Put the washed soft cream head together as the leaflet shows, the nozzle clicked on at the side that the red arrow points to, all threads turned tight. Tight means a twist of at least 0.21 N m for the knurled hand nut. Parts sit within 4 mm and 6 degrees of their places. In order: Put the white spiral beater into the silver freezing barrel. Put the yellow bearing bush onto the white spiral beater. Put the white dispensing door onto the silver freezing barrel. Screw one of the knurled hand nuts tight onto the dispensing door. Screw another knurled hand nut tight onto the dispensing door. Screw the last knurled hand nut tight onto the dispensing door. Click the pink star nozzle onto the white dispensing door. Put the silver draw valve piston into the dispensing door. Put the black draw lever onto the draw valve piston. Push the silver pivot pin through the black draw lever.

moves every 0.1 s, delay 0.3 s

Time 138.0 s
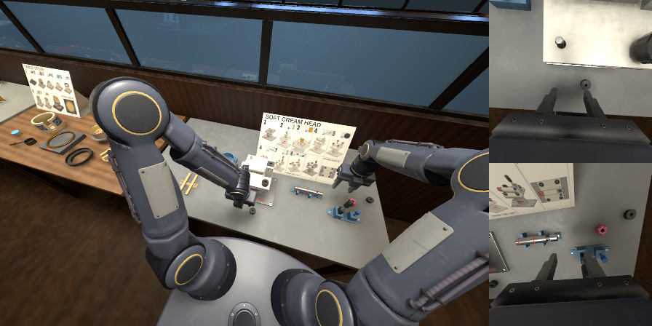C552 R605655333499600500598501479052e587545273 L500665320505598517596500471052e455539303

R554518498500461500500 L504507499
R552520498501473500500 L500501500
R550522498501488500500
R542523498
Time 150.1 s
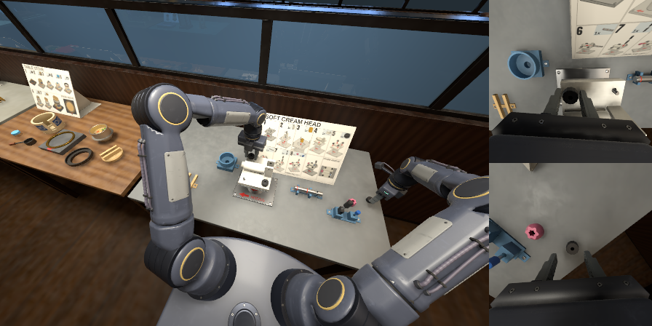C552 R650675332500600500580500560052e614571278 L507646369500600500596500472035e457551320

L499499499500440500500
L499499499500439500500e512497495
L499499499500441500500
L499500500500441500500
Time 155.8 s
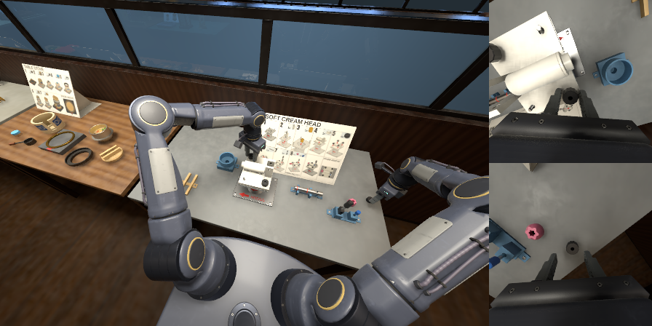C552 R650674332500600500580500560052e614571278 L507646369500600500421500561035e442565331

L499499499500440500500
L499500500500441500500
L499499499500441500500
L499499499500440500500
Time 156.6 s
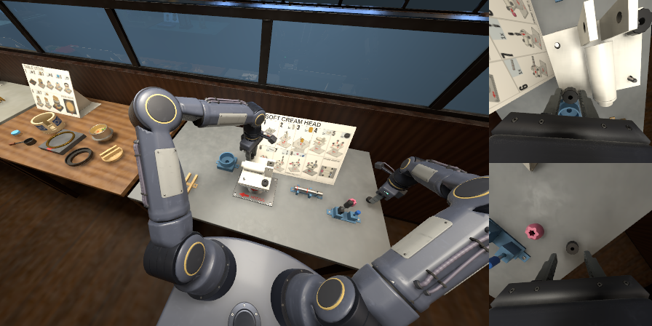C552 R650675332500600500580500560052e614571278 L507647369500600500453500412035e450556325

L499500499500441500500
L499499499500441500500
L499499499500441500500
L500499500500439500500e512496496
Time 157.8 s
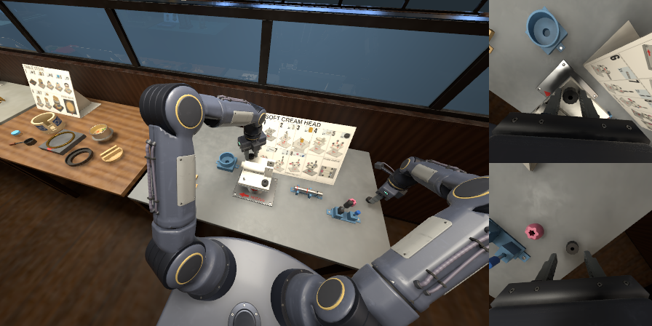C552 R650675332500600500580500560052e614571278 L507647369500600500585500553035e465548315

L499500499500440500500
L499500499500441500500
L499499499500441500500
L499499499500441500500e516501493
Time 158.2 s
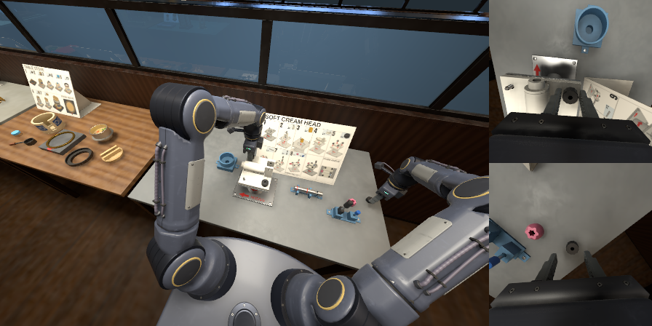C552 R650675332500600500580500560052e614571278 L507647369500600500503500600035e474546311

L499499499500444500481
L498500499500464500500
hold
L499500500500498501500
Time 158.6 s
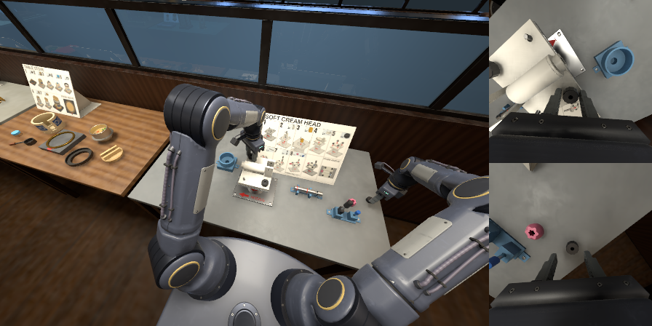C552 R650675332500600500580500560052e614571278 L507646369500600499434501576035e479545308

hold
hold
R499510502 L499500499501524500500
R499521505500499500500 L499500499501549499500
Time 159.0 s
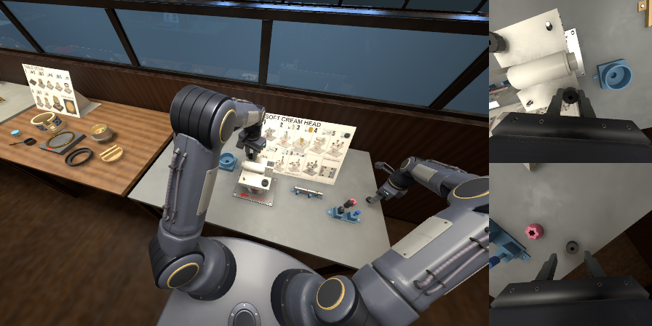C552 R650674332500600500580500560052e614571278 L507646369500600499420500560028e482546307

R499525504 L499500499500559499500
R500519501500500500463 L499500499500559500500
R499511499 L499500499500560500500
R499503500 L499500499500559500500
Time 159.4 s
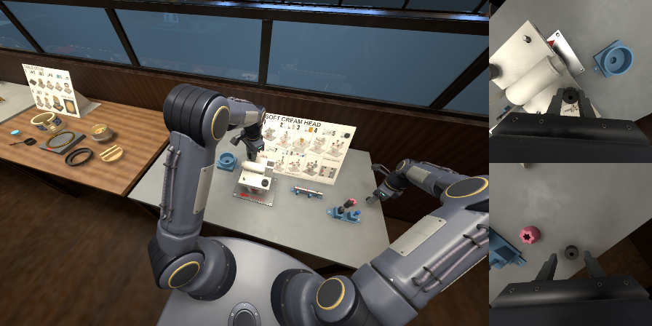C552 R649681334500600500580501560052e615574280 L507646369500600500454500589028e479546308

L499500499500561500500
L499500499499560500500
L499500499499559500500
L499500499499559500500
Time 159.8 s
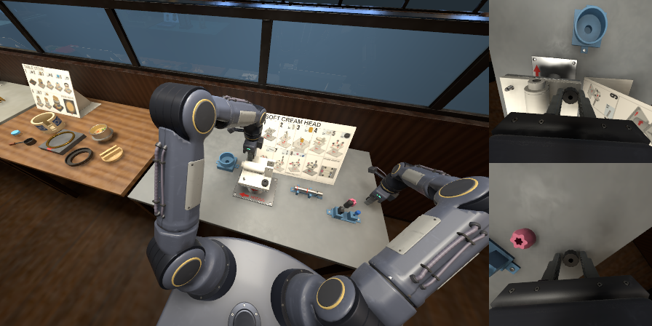C552 R650685334499600500580501560030e616578282 L507646369499600500538500593028e472546312

L499500499499559500500
L499500499499559500500
L499500499499560500500
R499497499 L499500499500560500500
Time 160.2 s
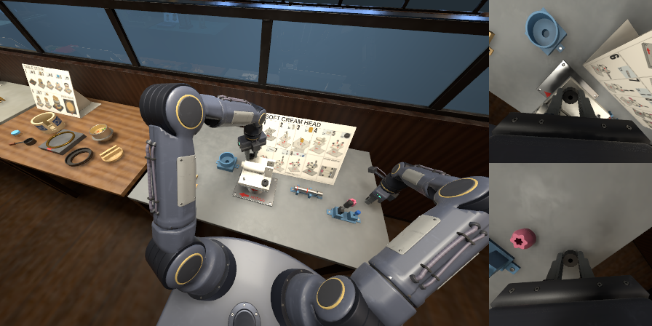C552 R650685334499600500580501560026e616578282 L507647369500600500598500520028e464548316

R499487499500498499500 L499500499500559500500
R496475500500495499500 L499500499500560500500
R487466502501486500500 L499500499500560500500
R477462504500476500500 L499500499500559500500
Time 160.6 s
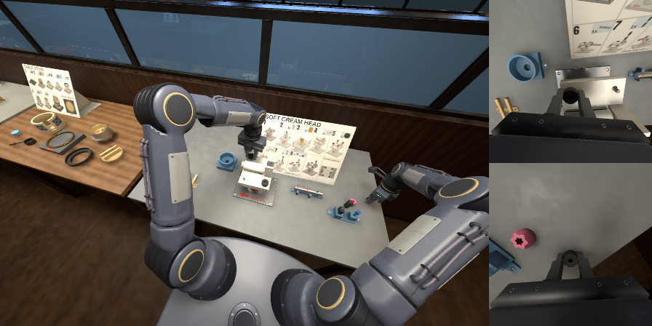C552 R650684334500600500580501560026e616578282 L507647369500600500585500447028e460549318

R468458506500469500500 L499500499500559500500
R462457507500465500500 L499500499500559500500
R459458507500464501500 L499500499500559500500
R457459507499464501500 L499500499500560500500
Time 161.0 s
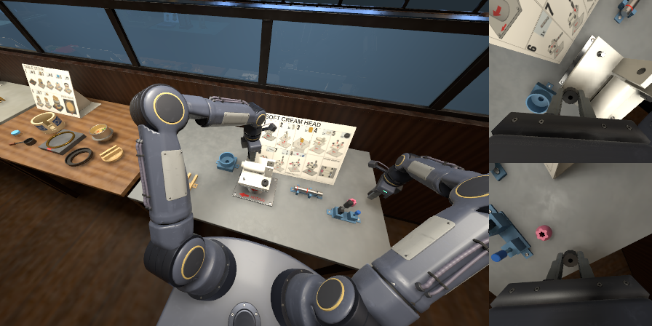C552 R643670335500600500562500579026e613569278 L507647369500600500514500401028e455552321

R456461507499464500500 L499500499500560500500
R454463506500464500500 L499500499500560500500e488513511
R452466505500464500500 L499500499500560500500
R450469505500464500500 L499500499500559500500
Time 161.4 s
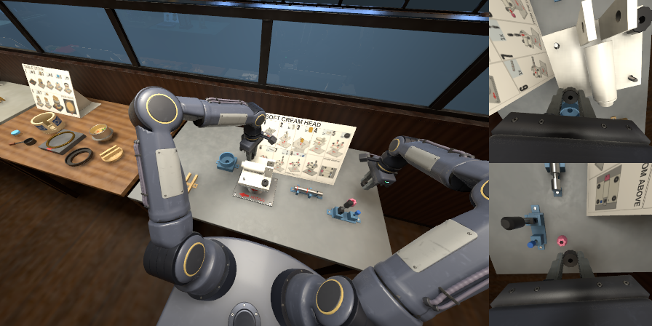C552 R626653338500600500514500599026e607558272 L507647369500600500433500425028e450555324

R447473505500464500500 L499500499500560500500
R447479503500466501500 L499500499500560500500
R454488501500472501500 L499500499500561500500
R465494500500480500500 L499500499500557500500
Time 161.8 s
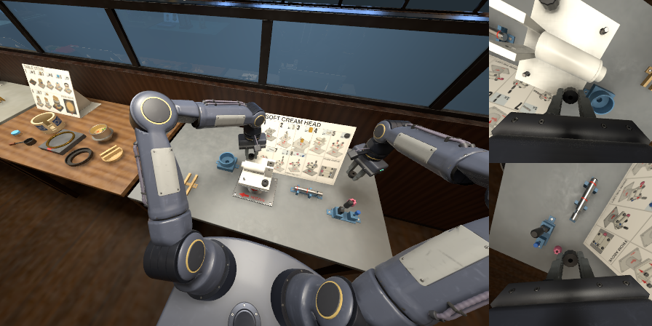C552 R606639341501600500461500592026e601551268 L507647369500600500400500502028e446560328

R479498500500489500500 L499500499500537500500
hold
L499500500500503500500
hold
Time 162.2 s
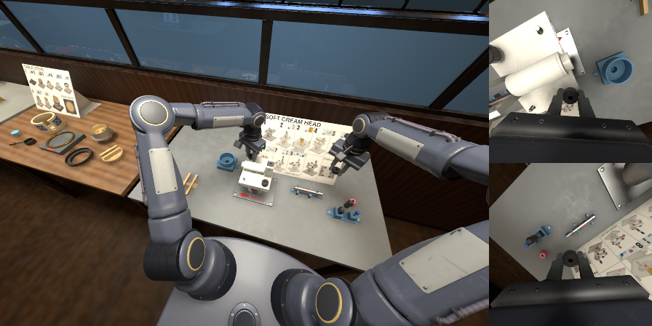C552 R588634341501600500430500572026e597548268 L507647369500600500433500574027e442565331

R500499499500500500500
L499500499500501500510
hold
hold
hold
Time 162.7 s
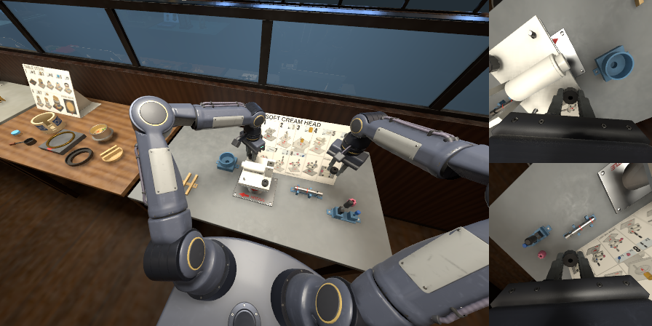C552 R588635341500600500430500571026e597548268 L507647369500600500436500577026e442565331

L500496499
L500484499500499500500
L499471499500495500500
L494468496500481500500
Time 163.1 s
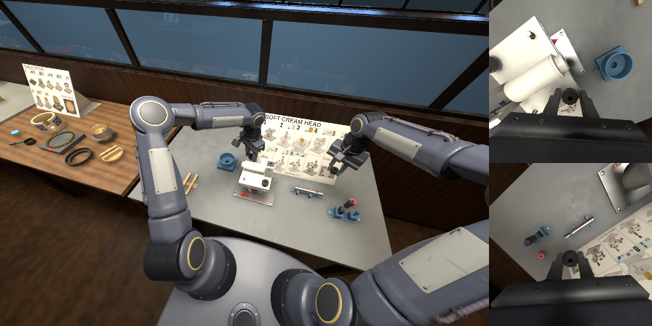C552 R588635341500600500430500571026e597548268 L507647369500600500437500578036e442565331

L487473493500465500500
L480479490500456500500
L475483488500454500500e487481477
L473486487500453500500
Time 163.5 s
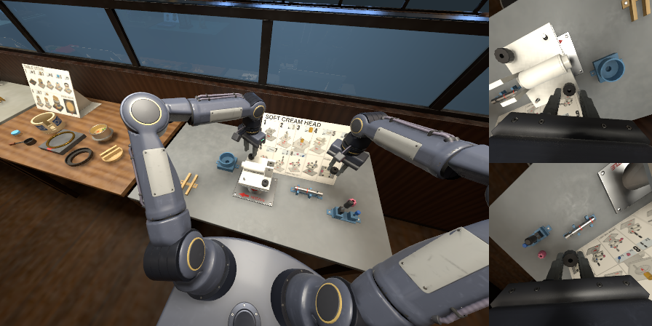C552 R588635341500600500430500571026e597548268 L505636368500600500424500564036e441561327

L472488488500453500500
L472489488500453500500
R498498499500499500500 L471490488499453500500
R487489499500491500500 L470490488499452500500
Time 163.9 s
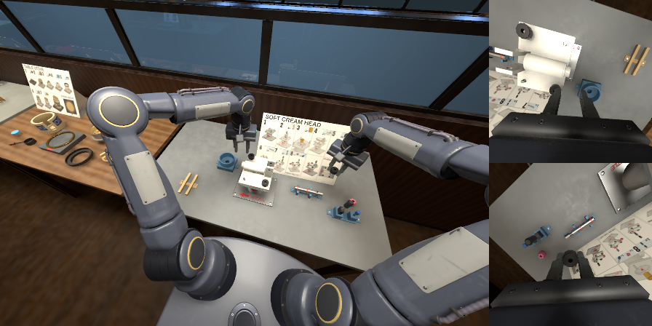C552 R588635341500600500430500571026e597548268 L495630363500600500400500502036e436552317

R473479499500483500500 L470491489500453501500
R459474499500476500500 L470492489500454501500
R449475499500471500500 L470492490500453500500
R444480499500469500500 L470493491500453500500
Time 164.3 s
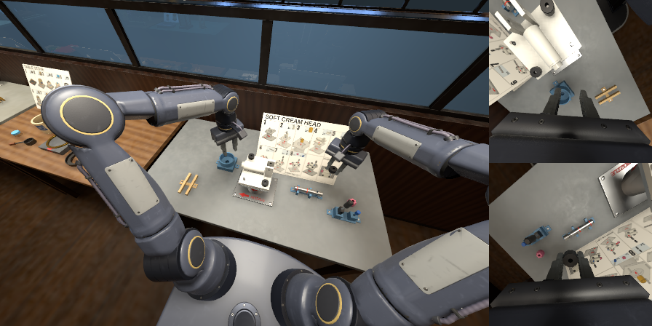C552 R584632341500600500424500565026e597548268 L483626359501600500421500438036e432545304

R441486498500469500500 L469494491499453500500
R440491498500469500500 L469494492499453500500
R440495498500470501500 L469494492500454500500
R440499499500469501500 L469494493500453501500
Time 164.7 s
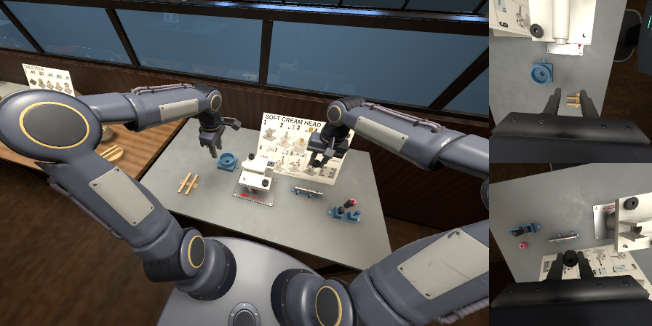C552 R563623341500600500404500528026e592546270 L470623355500600500479500402036e431540293

R441503498500469500500 L469495494500454501500
R440506498500469500500 L469495496500453500500
R440509498500469501500 L468495497500453500500
R443514498500470501500 L468496499500454500500
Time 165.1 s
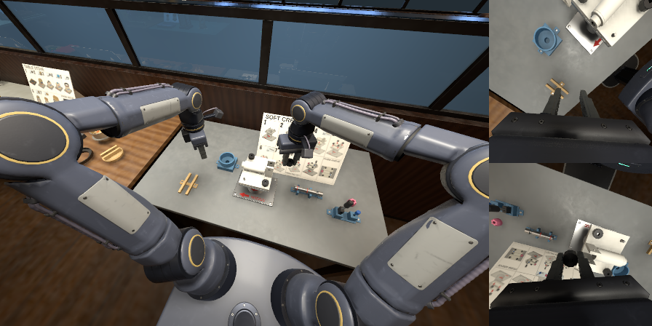C552 R538621341500600500401500483026e586548278 L457621352500600500546500411036e430537283

R446518499500471500500 L470497500500456500500
R452524499501472500500 L474497502500462500500
R460529498501474501500e478523526 L478498503500470500500
R478529498500483501500e491522521 L488499501499484501500
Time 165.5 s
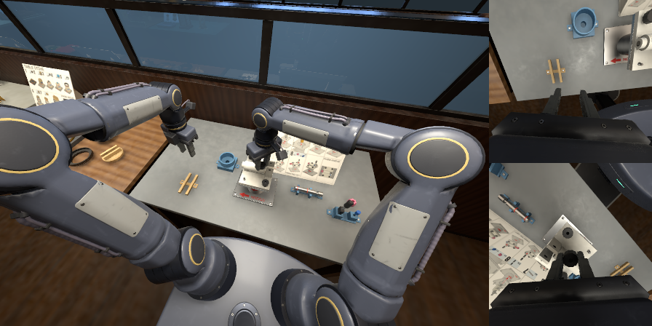C552 R513626340501600499419500442026e575553291 L444619351500600500592500460036e430536278

R492526498500491501500e499519516 L497499499500494501500
R500515499
hold
R501499499500500500500 L500499499
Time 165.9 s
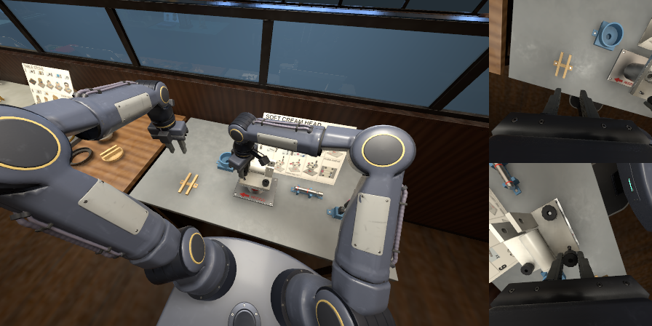C552 R499638339501600500441500419026e566562302 L436619352500600500600500495036e430536278

R501499499
hold
hold
R502500498 L502498498
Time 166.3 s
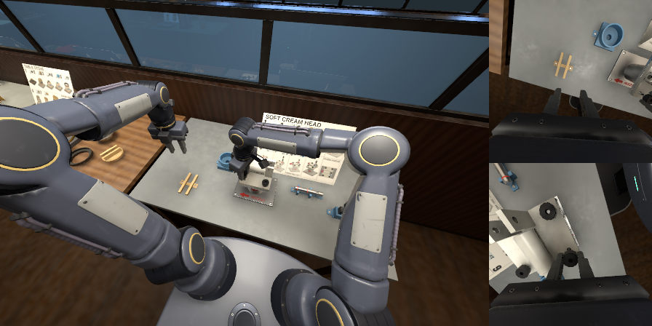C552 R499641340500600500442500418026e566564304 L436619352500600500600500496036e430536277

R503500498
L502499498
hold
hold
hold
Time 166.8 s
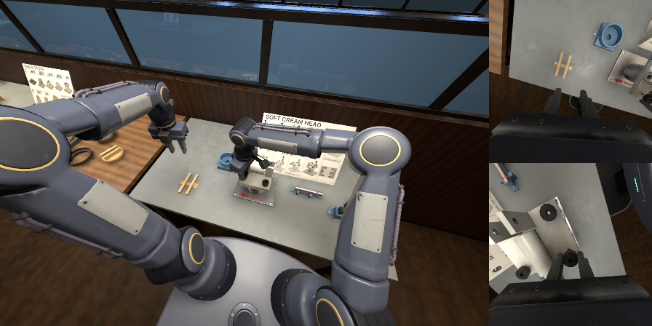C552 R499641339500600500442500418026e567564304 L437619352500600500600500495036e430536277

R501505499
R501510500
R501513500
R501512499
R501507499
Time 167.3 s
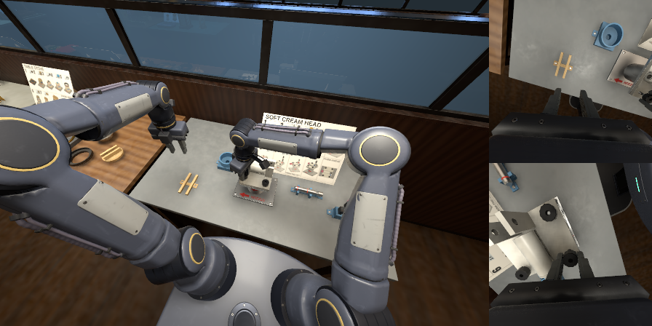C552 R500643340500600500442500418026e567564304 L437619352500600500600500495036e430536277

R501502499
hold
hold
R501501499500525500500
R501500499500549500500
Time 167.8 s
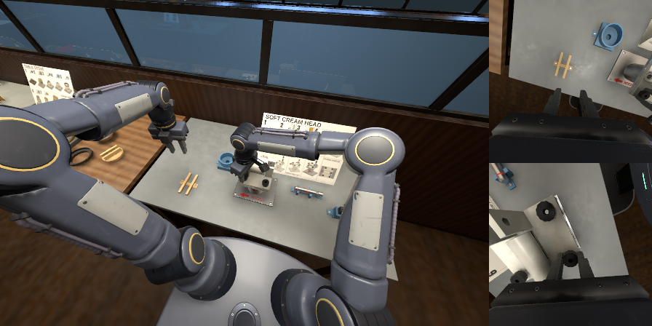C552 R499646340500600500442500418026e567566305 L437619352500600500600500495036e430536277

R501500498500560500500
R501500498500561499500
R501500498500561499500
R501500498500560500500
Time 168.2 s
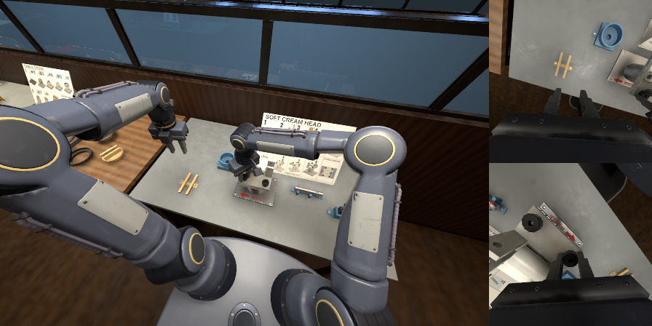C552 R499646340500600500413500451026e565564304 L437619352500600500600500495036e430536278

R501500498500561500500
R501500498500560499500
R501500498500560499500
R501500499500560500500
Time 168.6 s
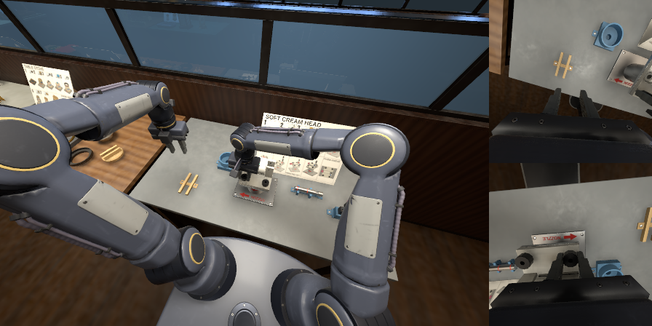C552 R499646340500600500407500537026e560558300 L437619352500600500600500495036e430536277

R501500499500560500500
R501500499500561500500
R501500499500560500500
R501500499500560500500
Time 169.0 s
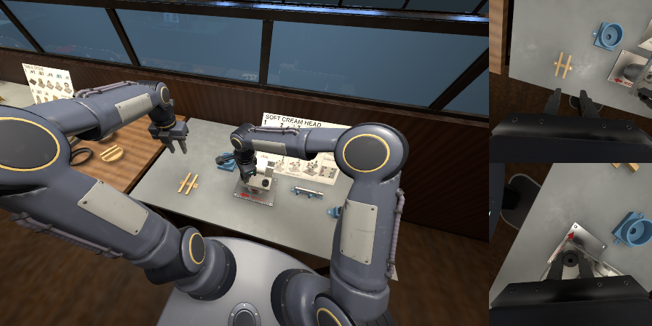C552 R499646340500600500469500595026e555553295 L437619352500600500600500495036e430536277

R501500499499559500500
R501500499499561500500
R501500499500561500500
R501500499500560500500
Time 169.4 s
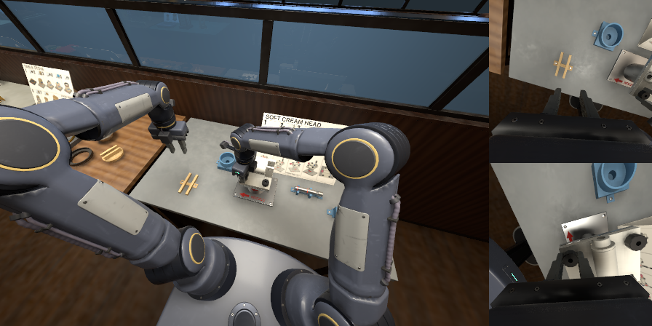C552 R500646340500600500553500585026e548550291 L437619352500600500600500495036e430536278

R501500499500561500500
R501500499500560500500
R501500499500560500500
R501500499500561500500
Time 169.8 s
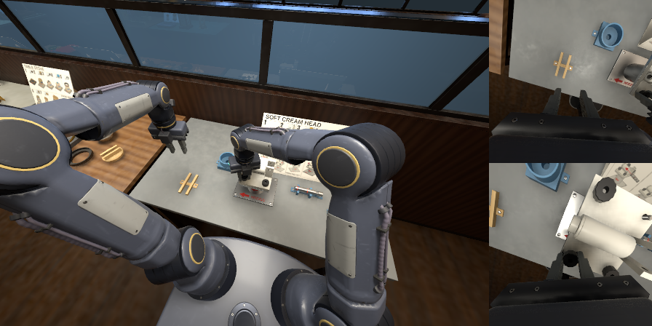C552 R500646340500600500599500512026e541548286 L437619352500600500600500495036e430536278

R501500499500559500500
R501500499500560500500
R501500499500560500500
R501499499500560500500
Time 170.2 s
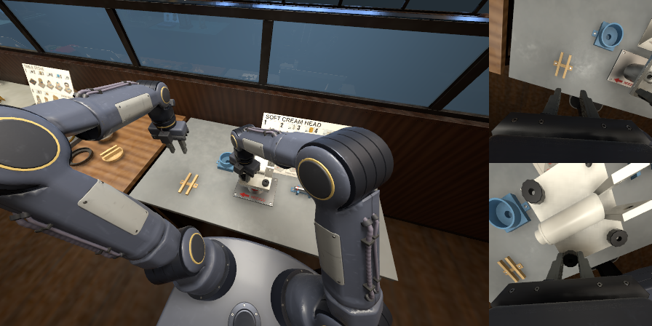C552 R500646340500600500573500431026e533546282 L437619352500600500600500495036e430536278

R501499499500560500500
R501499499500560500500
R501499499500559500500
R501499499500556500510
